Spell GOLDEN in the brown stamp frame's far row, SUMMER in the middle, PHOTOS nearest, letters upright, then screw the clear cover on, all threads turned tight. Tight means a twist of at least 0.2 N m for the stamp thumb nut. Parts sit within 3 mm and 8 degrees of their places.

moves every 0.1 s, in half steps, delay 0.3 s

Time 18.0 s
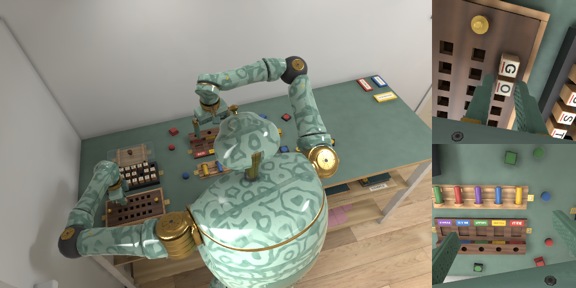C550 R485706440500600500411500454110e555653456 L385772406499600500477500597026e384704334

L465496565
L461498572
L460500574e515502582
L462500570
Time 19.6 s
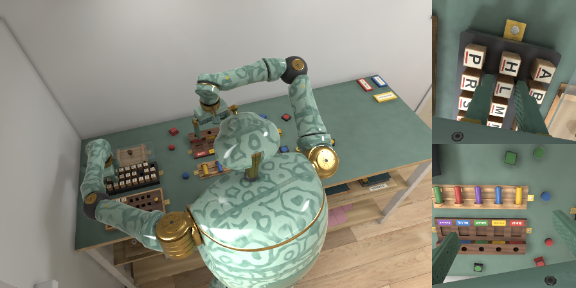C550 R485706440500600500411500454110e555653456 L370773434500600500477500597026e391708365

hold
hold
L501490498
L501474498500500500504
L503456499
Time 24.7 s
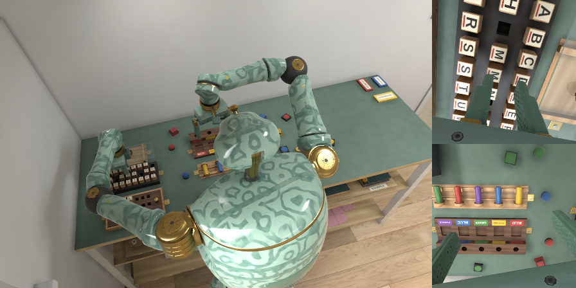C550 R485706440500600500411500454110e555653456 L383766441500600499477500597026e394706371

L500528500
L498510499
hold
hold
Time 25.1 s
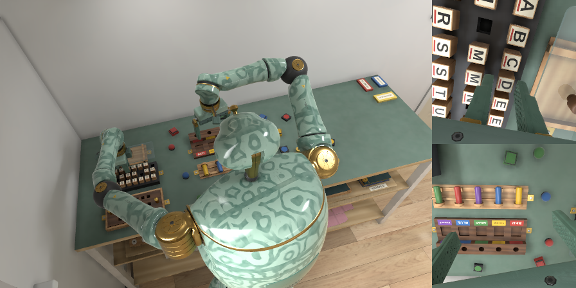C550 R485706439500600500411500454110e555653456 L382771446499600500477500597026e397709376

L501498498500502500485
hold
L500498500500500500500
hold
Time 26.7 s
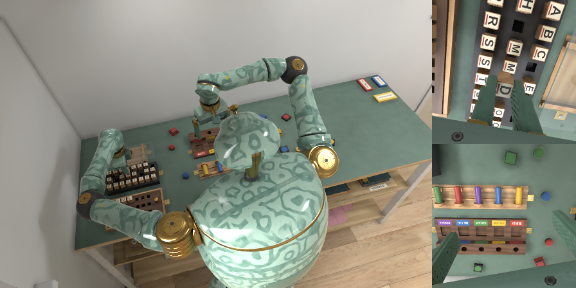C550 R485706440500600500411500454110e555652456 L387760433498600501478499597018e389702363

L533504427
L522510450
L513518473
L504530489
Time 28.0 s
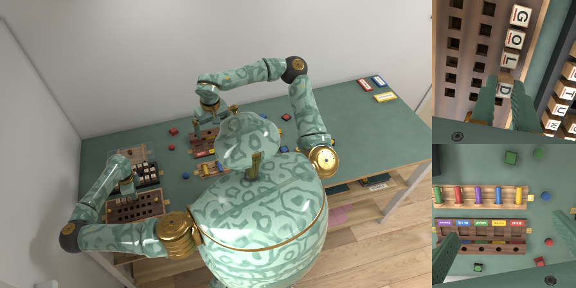C550 R485706440500600500411500454110e555652456 L398768409499600500478500597018e384703338

L501514498
hold
hold
L500500500500500500510
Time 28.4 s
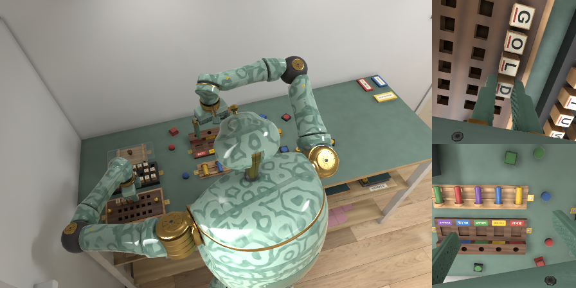C550 R485706440500600500411500454110e555652456 L398773409499600500477500597018e384706339

L500500500500500500508
hold
hold
L501494498
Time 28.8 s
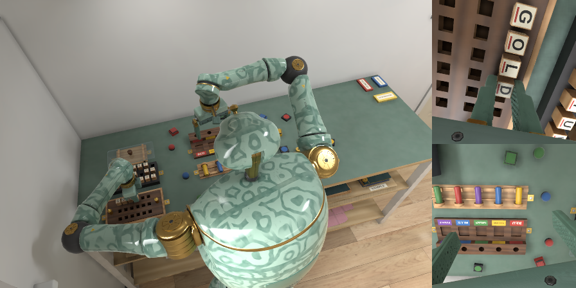C550 R485706440500600500411500454110e555652456 L398774409499600500477500597029e384706338

L501474498e497482498
L500456504
L500462528
L499478555
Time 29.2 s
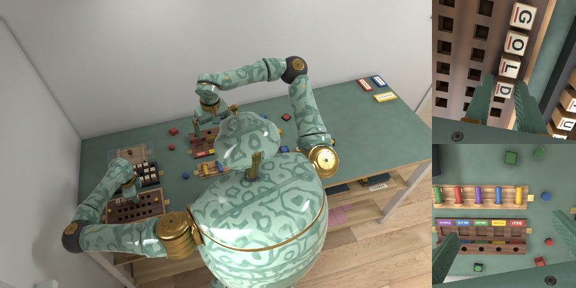C550 R485706440500600500411500454110e555652456 L398774409499600500477500597026e384706338

L495492582
L494498600
L494500607
L495500605502502501500
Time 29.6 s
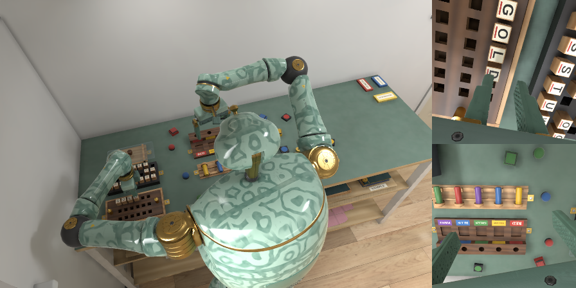C550 R485706439500600500411500454110e555653456 L397767415499600500477500597026e384703344

L495500594
L495502578
L495506553
L498512529
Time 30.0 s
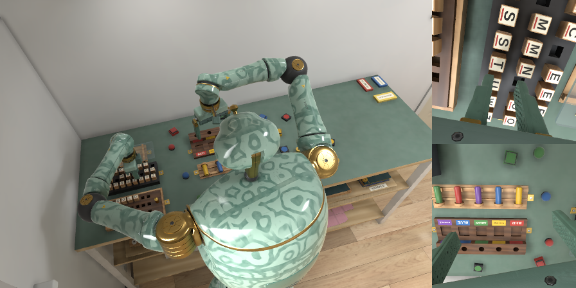C550 R485706440500600500411500454110e555653456 L396767437500600499477500597026e391705365

L499528511
L498540503
L500530500
hold
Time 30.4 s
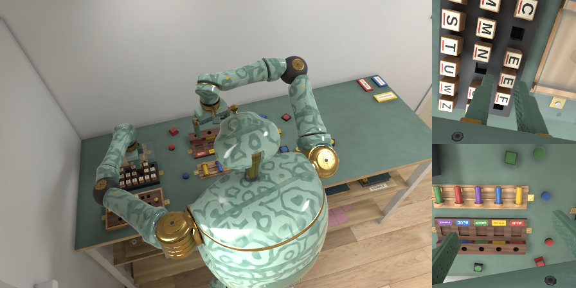C550 R485706440500600500411500454110e555653456 L395768449499600500478500597026e397706377

hold
hold
L501500498500500500485
hold
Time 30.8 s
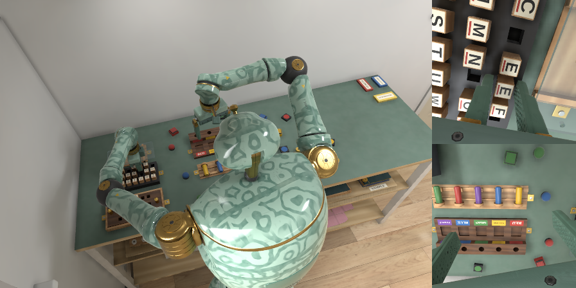C550 R485706440500600500411500454110e555653456 L395774450499600500478500597026e399709377

hold
L500498500
L500496500
L500482500500500500504
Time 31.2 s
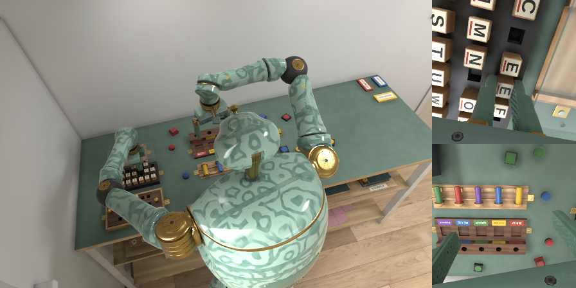C550 R485706440500600500411500454110e555653456 L395774450499600500478499597018e399709377

L501466498
L502450497
L504442489
L509452468
L513472445e467478449
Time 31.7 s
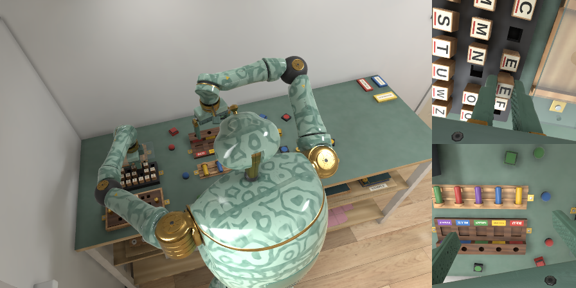C550 R485706440500600500411500454110e555653456 L395770450499600500478499597018e398708377

L517488422
L522496404
L525500397
L524502398
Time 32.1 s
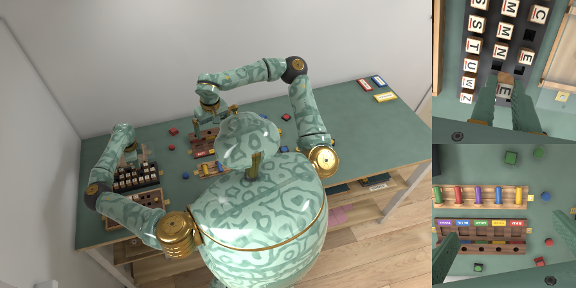C550 R485706440500600500411500454110e555653456 L397761443498600501478499597018e393703370

L521502406
L519504423
L514510448
L507520472
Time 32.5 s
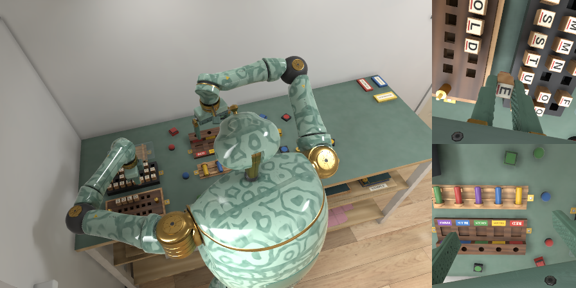C550 R485706440500600500411500454110e555653456 L401761423498600501478499597018e386701351

L502532488
L500536496
L501524498
hold
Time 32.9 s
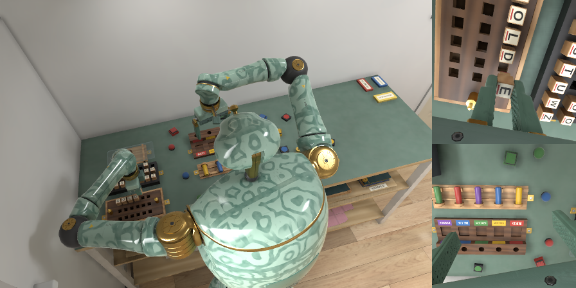C550 R485706440500600500411500454110e555653456 L404764411499600500478500597018e384701341

L500500500
hold
L500500500
L500510500
L500522500500498500500
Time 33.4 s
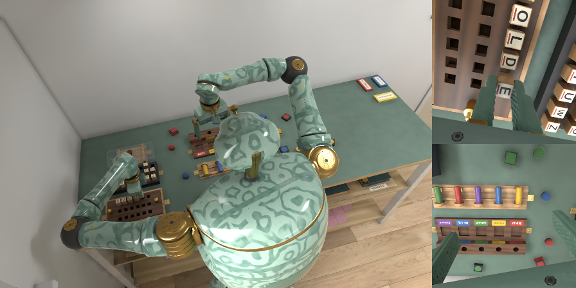C550 R485706440500600500411500454110e555652456 L404768410499600500478500597018e384703341

L500526500
L500524500
L501516498
hold
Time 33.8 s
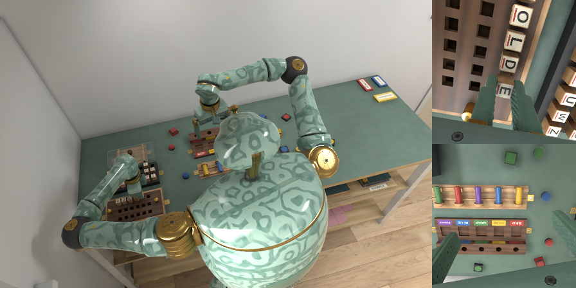C550 R485706440500600500411500454110e555653456 L404771410499600500477500597018e384705341

hold
hold
L501500498500500500510
L501500498500500500508
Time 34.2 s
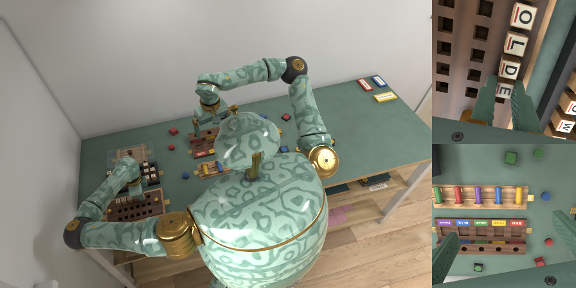C550 R485706439500600500411500454110e555652456 L404774411499600500477500597018e385706341

hold
hold
L500486500
L502464501
L496456511
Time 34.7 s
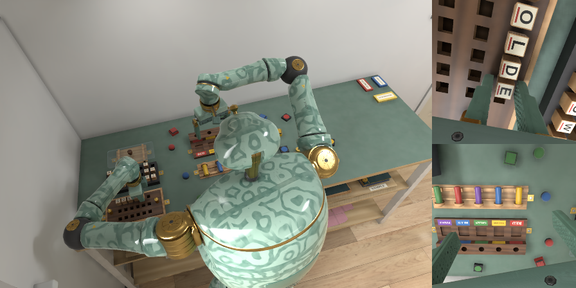C550 R485706440500600500411500454110e555653456 L404774410499600500477500597026e385706341

L487468527
L478484547
L470496564
L467500573
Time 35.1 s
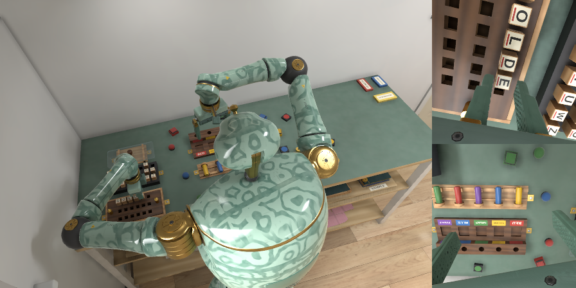C550 R485706439500600500411500454110e555652456 L403768411499600500477499597026e384704341

L465500577
L467498571502502501500
L471500562
L479504545
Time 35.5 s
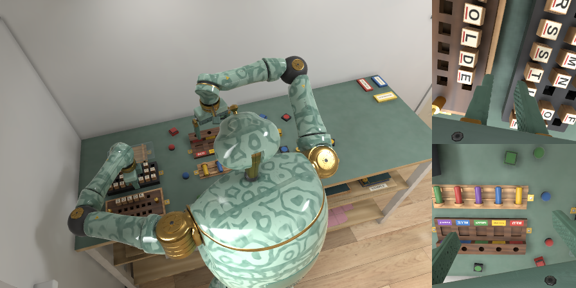C550 R485706440500600500411500454110e555652456 L398767422500600500477500597026e386704352

L487508527
L493520512e507504516
L498536503
L500536500
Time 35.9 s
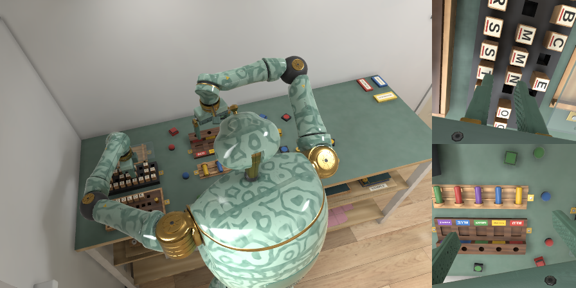C550 R485706440500600500411500454110e555652456 L392767437500600500478500598026e391706365

hold
hold
hold
L500500500499500502485
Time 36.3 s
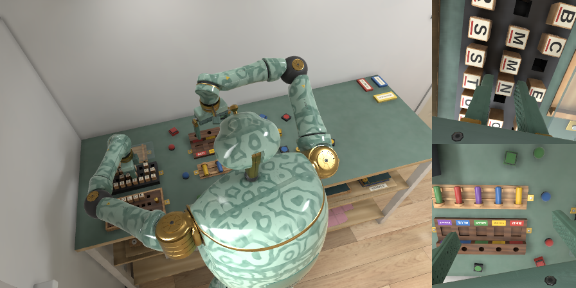C550 R485706440500600500411500454110e555652456 L391773439499600500478500598026e392708367

L500500500
L501500498500500500500
hold
L501490498
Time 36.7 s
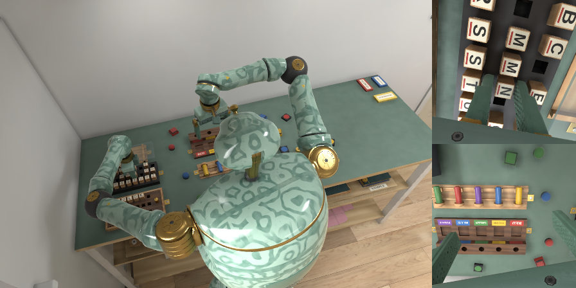C550 R485706440500600500411500454110e555652456 L391774439499600500478500598018e392708367

L500474500500500500504
L503456499
L505444496
L511448485
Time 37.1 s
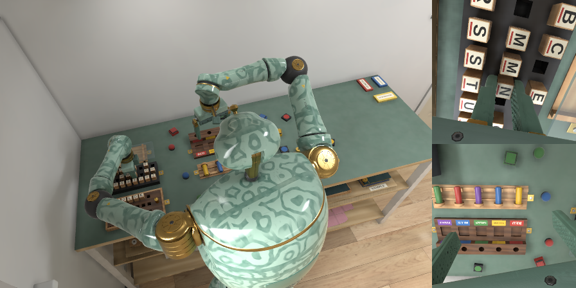C550 R485706440500600500411500454110e555652456 L391773439499600500478500598018e392708367

L521462471
L533480454
L544490440
L550498429
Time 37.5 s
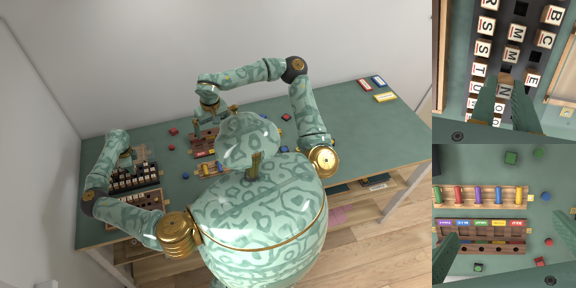C550 R485706440500600500411500454110e555652456 L392763438499600500478499598018e390703365

L552500429
L549500434
L543500441
L533506454
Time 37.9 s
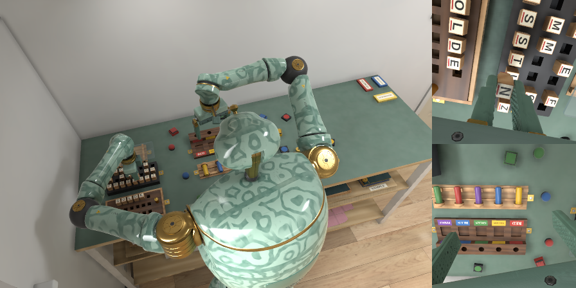C550 R485706440500600500411500454110e555653456 L399760428498600501478499597018e386701354

L520514472
L510524487
L503536495
L501532498
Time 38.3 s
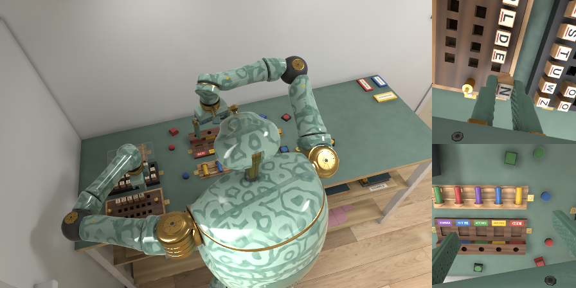C550 R485706439500600500411500454110e555653456 L409761413498600500478499598018e384701345

L501516498
hold
hold
L500498500
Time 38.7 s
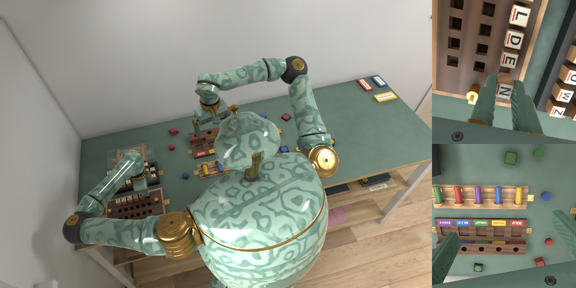C550 R485706440500600500411500454110e555652456 L410767412499600500478500597018e385704344

L500506500
L499518502500498500500
L498526499
L498528499
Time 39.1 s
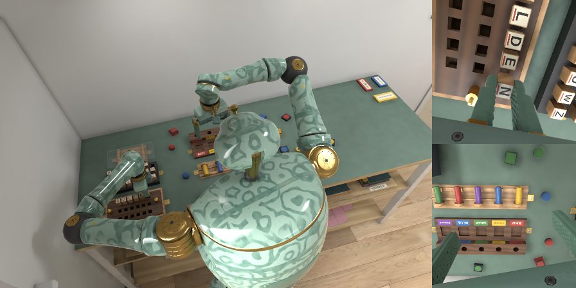C550 R485706440500600500411500454110e555652456 L410768412499600500478500597018e385704344

L500520500
hold
L501500498
L501500498
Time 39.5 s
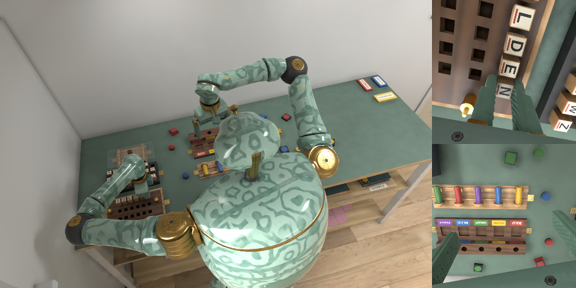C550 R485706440500600500411500454110e555652456 L409774412499600500477500597018e385706344

hold
L500500500500500500510
L500500500500500500508
hold
hold
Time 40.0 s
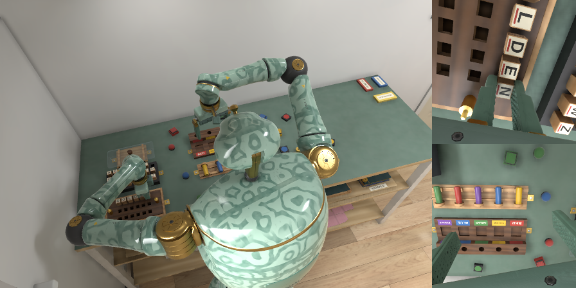C550 R485706440500600500411500454110e555652456 L410774412499600500477500597018e385707344

L503486499
L503464499
L491456504
L470468513
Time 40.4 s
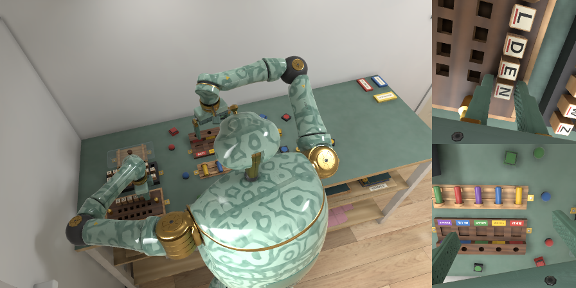C550 R485706440500600500411500454110e555652456 L409774412499600500477500597026e385707344

L447484525
L430496534
L421500538
L418500538
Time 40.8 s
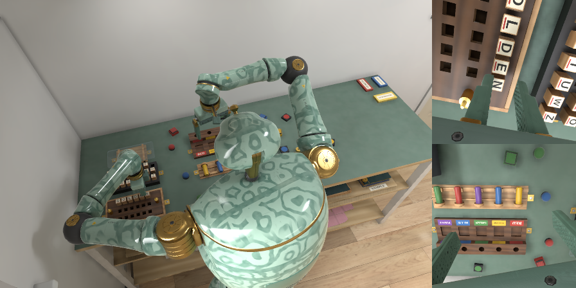C550 R485706439500600500411500454110e555652456 L407767413499600500477500597026e385704344

L425500535502502501500e505498528
L435502530
L450504522
L470508513
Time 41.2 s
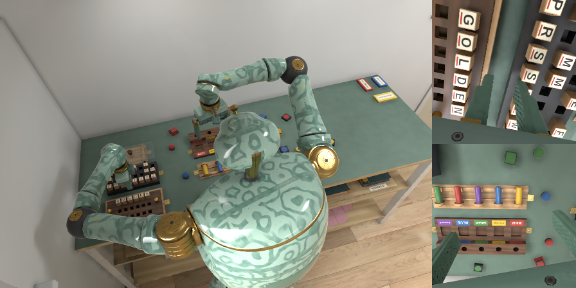C550 R485706440500600500411500454110e555652456 L389767422500600500477500597026e386704349

L485520505
L495536501
L500536500
L502518501
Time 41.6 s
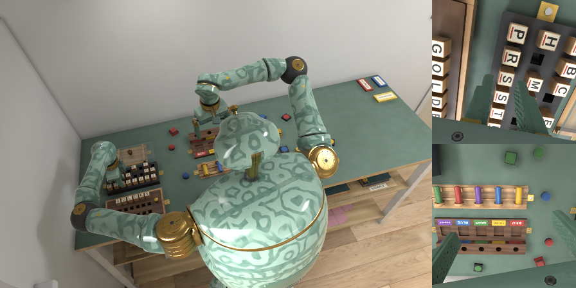C550 R485706440500600500411500454110e555653456 L380768427500600500478500598026e387704354

L500502500
hold
hold
L500500500500500500485
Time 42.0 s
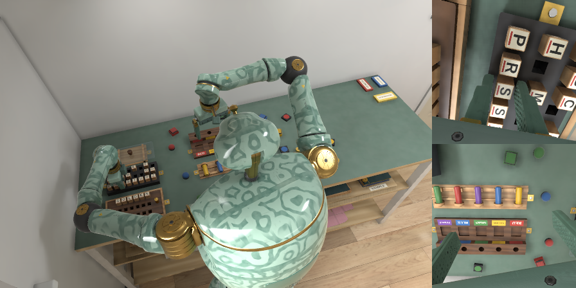C550 R485706440500600500411500454110e555653456 L379774427499600500478500597026e387707355

hold
hold
hold
L501490498
L503474499
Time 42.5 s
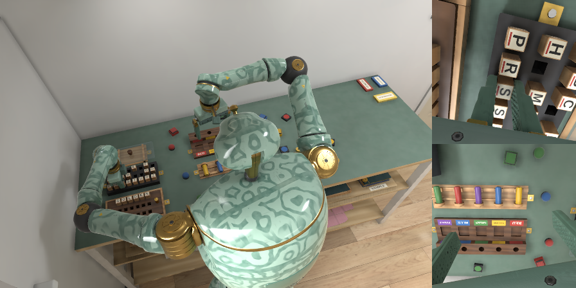C550 R485706440500600500411500454110e555653456 L379774427499600500478500597018e388707355

L501456498
L502444497
L503448483
L504462465
L506480446
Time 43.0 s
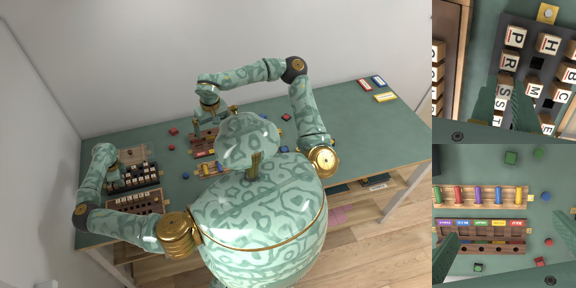C550 R485706440500600500411500454110e555653456 L379769427499600501478499597018e387705354

L506492430
L506498421
L508500417
L508502422
